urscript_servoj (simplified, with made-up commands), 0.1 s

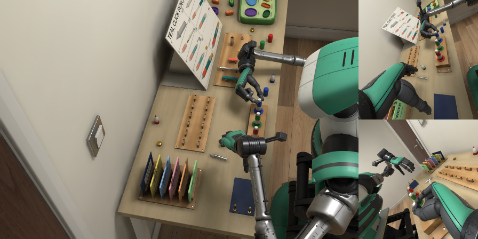R joints 11 49 9 113 130 -91 7, 351 -193 96, -71 65 -26, 68 73 -1, 2, tips 16 34 124, 17 57 126, 7 44 64, -10 43 57, -21 42 52. L joints 91 65 -56 139 92 -72 14, 389 86 137, 0 0 -100, -49 87 0, 96, tips 15 12 123, 21 -106 124, 4 -106 125, -13 -107 122, -28 -104 102. Torso joints 128. Base. Camera 352 859 1298, 18 -60 -78, -98 -21 -6
right: servoj([0.1969, 0.8590, 0.1499, 1.9684, 2.2630, -1.5825, 0.1283])
right: rq_move(251)
right: set_thumb([0.016, 0.034, 0.124])
right: set_index([0.017, 0.057, 0.126])
right: set_middle([0.007, 0.044, 0.064])
right: set_ring([-0.010, 0.043, 0.057])
right: set_little([-0.021, 0.042, 0.052])
left: servoj([1.5875, 1.1290, -0.9813, 2.4254, 1.6110, -1.2526, 0.2377])
left: rq_move(0)
left: set_thumb([0.015, 0.012, 0.123])
left: set_index([0.021, -0.106, 0.124])
left: set_middle([0.004, -0.106, 0.125])
left: set_ring([-0.013, -0.107, 0.122])
left: set_little([-0.028, -0.104, 0.102])
set_torso([0.128])
set_base([0.000, 0.000, 0.0000])

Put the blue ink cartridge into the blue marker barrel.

right: servoj([0.1933, 0.8601, 0.1542, 1.9731, 2.2640, -1.5820, 0.1312])
right: rq_move(253)
right: set_thumb([0.016, 0.034, 0.125])
right: set_index([0.016, 0.058, 0.125])
right: set_little([-0.023, 0.042, 0.053])
set_base([0.000, 0.000, 0.0002])
